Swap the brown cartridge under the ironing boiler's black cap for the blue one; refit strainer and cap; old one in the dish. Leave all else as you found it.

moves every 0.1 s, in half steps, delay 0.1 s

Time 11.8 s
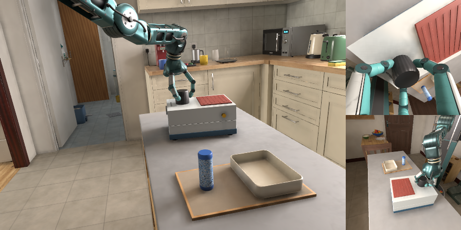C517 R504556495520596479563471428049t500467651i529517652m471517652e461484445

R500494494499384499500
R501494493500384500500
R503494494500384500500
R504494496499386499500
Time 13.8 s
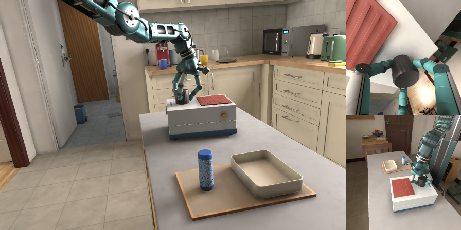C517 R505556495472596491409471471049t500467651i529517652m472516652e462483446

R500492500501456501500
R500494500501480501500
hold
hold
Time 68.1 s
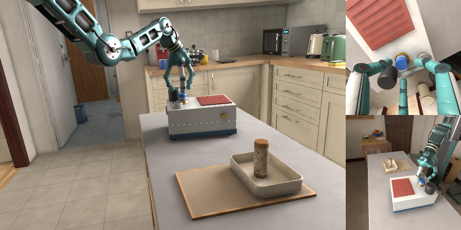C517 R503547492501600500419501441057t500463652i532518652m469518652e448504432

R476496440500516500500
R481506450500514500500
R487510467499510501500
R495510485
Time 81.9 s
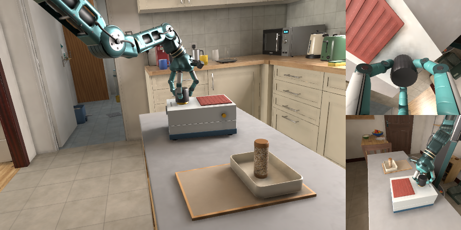C517 R504554495493600499403493477049t500467652i529517651m472516651e451498439

R501506499500600500500
R501504499500586500500i462478476m538479476
R501504499499572501500
R501504499499552501500
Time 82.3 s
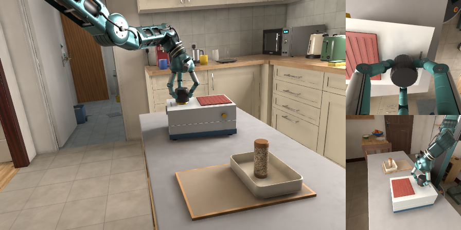C517 R504554494494600504410493544049t500467652i529517651m472516651e454489447

R501504499500534500500
R501504499501518501500
hold
hold
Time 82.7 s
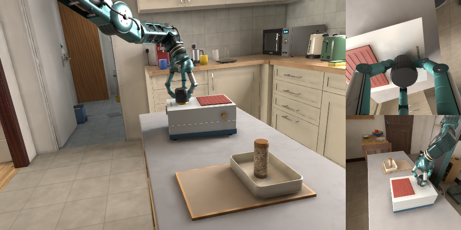C517 R504554494495600505426493567048t500467652i529517651m472516651e457482451

Rt500525490i469482484m530483484
Rt500509497i489493496m511494496
Rt500499500i500500501m500500501
Rt500499500i501500500m499501500
Rt500499500i501501500m499501500
Rt500498500i501501500m499501500
Rt500497500i502501500m498501500
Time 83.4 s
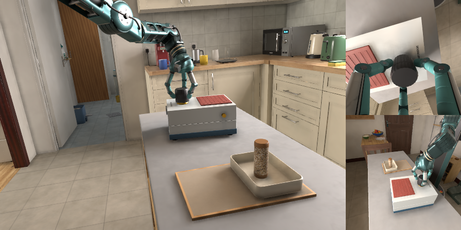C517 R504554494495600506426492567053t500465652i531518652m470517652e457481451

Rt500497500i502501500m498501500
Rt500499500
Rt500499500m498501500
R500500500500498500500i501501500m498501500
R500506500500482503500t500499500
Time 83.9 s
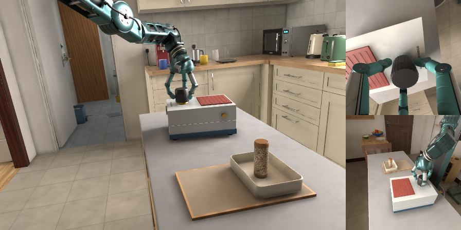C517 R505554494495600506426492567059t500462652i533519652m468518652e457481450

R500512500502462507500m498501500
R500508500505436510500
R500504500505416513500t500499501
R503500500503404514500
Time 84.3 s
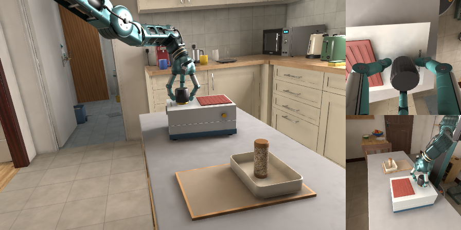C517 R504556494488599505411488544061t500461652i534520652m466520652e456486447

R504500501502402515500
R503500503501402514500
R502500504498406514500
R502500504496424510500
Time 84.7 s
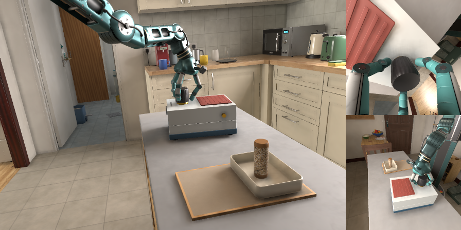C517 R504556494478597493406477475062t500460653i534520652m466520652e459488444

R501500501497448506500
R501500499499474504500
hold
R500500500500498500500
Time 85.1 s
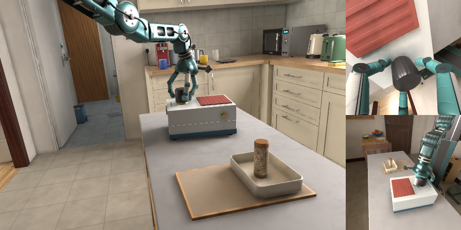C517 R504556495477596481425470440062t500460653i534520652m466520652e462482446

hold
hold
Rt500503500i498499501m502499501
Rt500506500i496498501m504498501
Ri496498500
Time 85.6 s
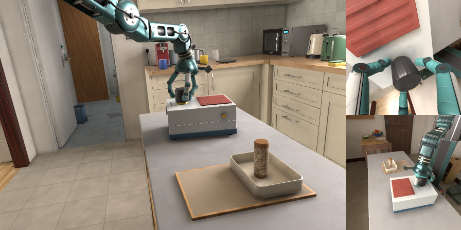C517 R504556495477596481426470440062t500461653i534519652m466520652e462482446

Rt500506500i495497500m505497500
Rt500502499i498499499m502499499
Rt500514496i483490494m516490494
Rt500526489i469482484m531482484
Rt500535483i460477474m540477474
R499498499500504500500
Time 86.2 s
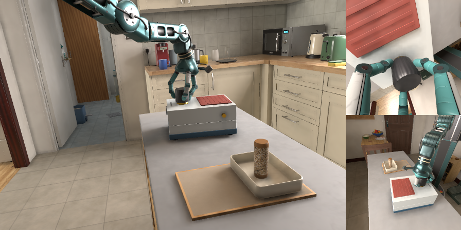C517 R505556495477596481426471440051t500466652i529517652m471517652e462482446

R500498497500522500500t500532484i461478475m538478475
R500498497500544500500t500531485i462478476m538478476
R500498494500574500500
R500498494499598501500t500532485i461477475
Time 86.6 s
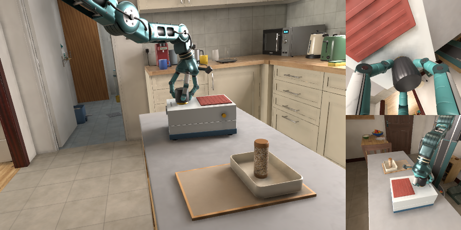C517 R505556495475596486417471453049t500467652i529517652m471517652e462483446

R498498493499610501500
R497498494500614500500
R496498496500616500500
R496498496500616500500
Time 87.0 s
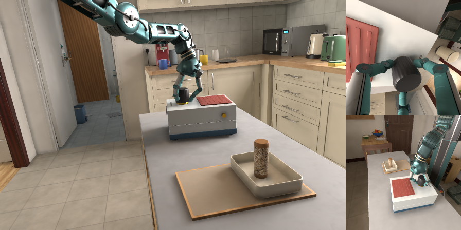C517 R505556494472596508408471525049t500467652i529517652m471517652e462483445

R494498497501616501500
R496498499501616501500
R494496500500614503500
R494496500501614501500
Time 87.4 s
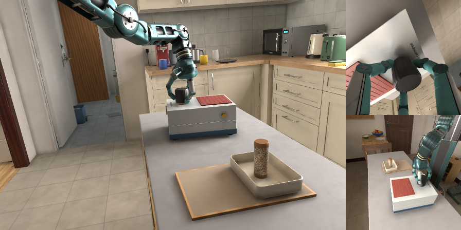C517 R504557494488596527459471587049t500468652i529517652m471517652e461484445

R496498502501616501500
R496496504501616501500
R496496504500614500500
R499498504501614499500
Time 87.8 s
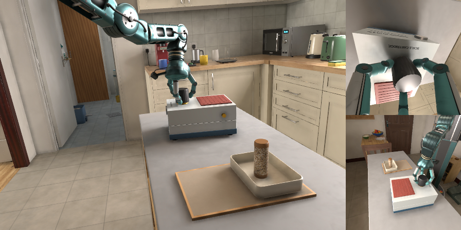C517 R504557494512596526539471587049t500467652i529517652m471517652e461484445

R499498504501616499500
R500496506503616500500
R503496506503616500500
R503498506501616499500
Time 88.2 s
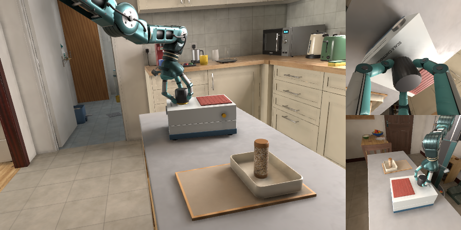C517 R503557494528596508592471528049t500468652i529517652m471517652e461483445

R504496504501616499500
R504496504501616499500
R506498503501614499500
R504496501499614499500
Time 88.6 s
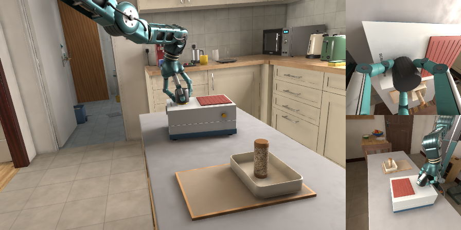C517 R504557495524596484580471448049t500467652i529517652m471517652e462483446

R506496500499616499500
R506498500499616499500
R506496497500614497500
R504496496500606497500t500531486i461478476
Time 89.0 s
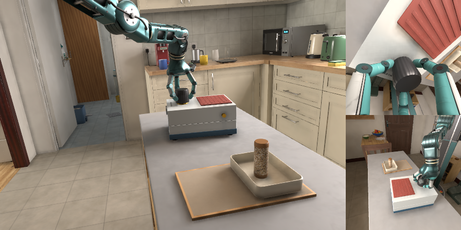C517 R504557495503596471513471405049t500468652i529517652m471517652e462481446

R503496497500584500500
R503496497500560500500
R500496497499532499500
hold
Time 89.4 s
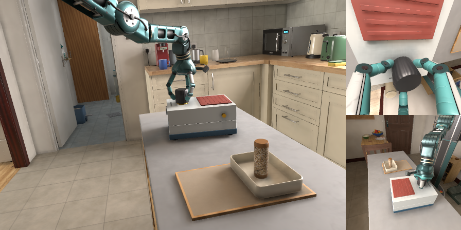C517 R504557495486596475454471416049t500467652i529517652m471517652e462483446

hold
hold
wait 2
R498492496t500530486i462479476m538479477
hold
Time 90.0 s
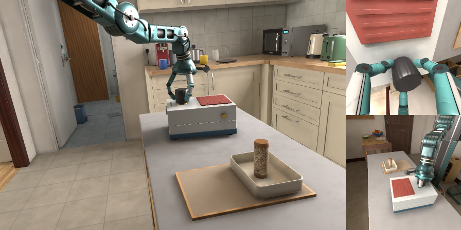C517 R504557495485596475450471418049t500467652i529517652m471517652e462483446

hold
Rt500527488i466481480m534481481
Rt500512496i485491494m515492494
Rt500499500i500500501m500500501
Rt500499500i501500500m499500500
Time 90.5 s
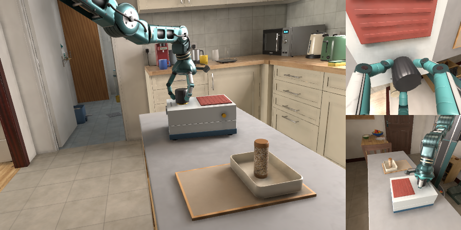C517 R504557495485596475450471418051t500466652i529517652m471517652e461484445

R497494497t500499500i501501500m499501500
Rt500499499i501501499m499501499
Rt500498499i503502499m497502499
hold
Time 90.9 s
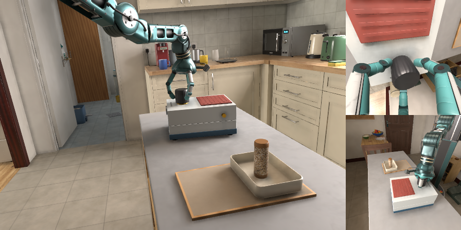C517 R504556494485596475450471418056t500463652i531518652m469518652e461484445

Rt500499500i502501500m498501500
R500498500500482500500
R497496500500456500500
R497496500499428501500i501500500
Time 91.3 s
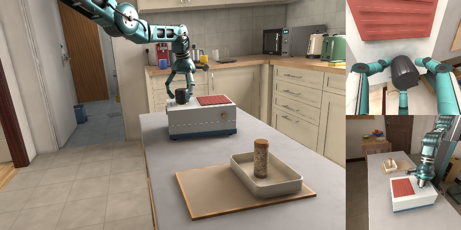C517 R504556494488596474458471414061t500461652i533519652m466519652e461484445

R494498500499404501500
R496498502500390500500
R496502499500386500500
R497500497501386501500m499500500
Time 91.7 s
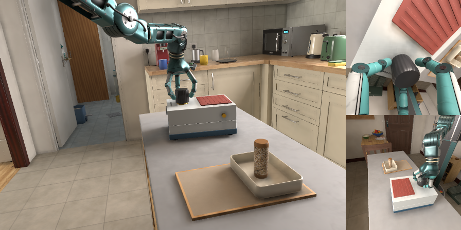C517 R504555494508595471526470408061t500461652i534520652m466519652e461484445

R497498497501386501500
R498498496500386500500t500499500
R498500496500386500500t500499501
R498500496500388500500
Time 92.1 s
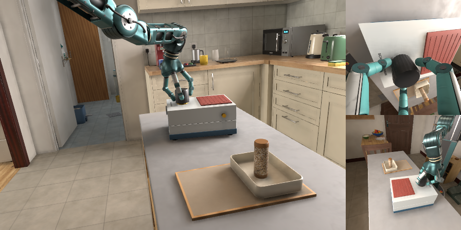C517 R504555494527595488586470459062t500461652i534520652m466520652e461485445

R500500497499388501500
R501500496499386501500
R501498496500386500500
R501500496500386500500
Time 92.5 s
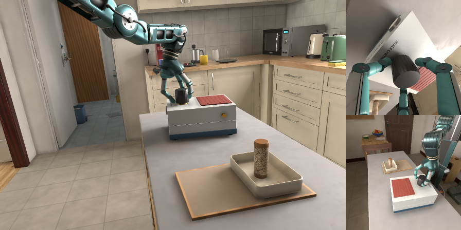C517 R504555494527596512588471538063t500460653i534520652m466520652e461485445

R501500499499386499500
R503500500499386499500
R503500500500386500500
R503500500500388500500
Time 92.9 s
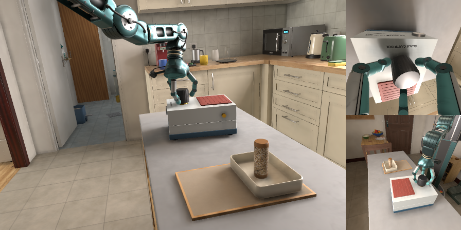C517 R504555494509596528530470591063t500460653i534520652m466520652e461485444

R503500500500388500500
R503500503500386500500
R503498503499386499500
R503498503499386499500
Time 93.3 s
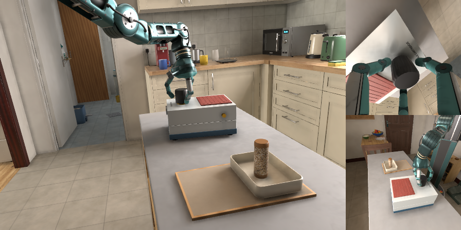C517 R504555494485595526452470582063t500460653i534520652m466520652e461484444

R502500504500386500500
R502500504500386500500
R502500504501388499500
R499500504501388499500
